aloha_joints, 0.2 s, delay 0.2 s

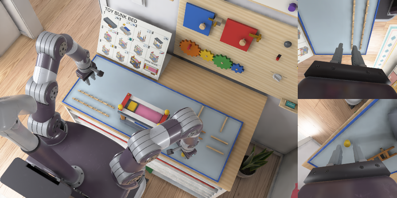R joints 32 29 48 98 3 5 -6, 313 -343 757, 0 1 -100, 49 87 0, 36. L joints 10 30 16 114 0 21 70, 399 248 869, 0 0 -100, -98 18 0, 30. Torso joints 686. Base. Camera -105 -379 2188, 38 21 -90, 47 -88 -1
[0.172, 0.517, 0.271, 1.995, -0.006, 0.361, 1.224, 0.31, 0.553, 0.515, 0.832, 1.717, 0.058, 0.082, -0.098, 0.38, 0.686, 0.000, 0.000, 0.000]

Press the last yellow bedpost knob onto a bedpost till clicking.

[0.173, 0.523, 0.256, 2.004, -0.005, 0.361, 1.223, 0.31, 0.549, 0.573, 0.883, 1.638, 0.006, 0.045, -0.027, 0.38, 0.685, 0.000, 0.000, 0.000]
